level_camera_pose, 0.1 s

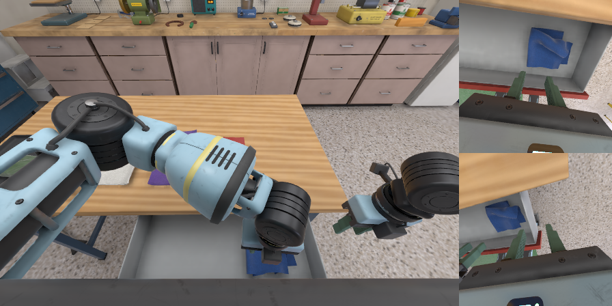R 284 434 143, -12 99 1, 99 12 0, 41. L 80 466 107, 0 100 0, 100 0 -10, 40. Base. Head 0 49. Camera 1356, 0 75 66, 100 0 0
R571609286488599501599512500041 L520617277500600500600500490040 B500500500 E500500

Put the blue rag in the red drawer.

R575609285487599501599513500041 L527624273500600500600500497040
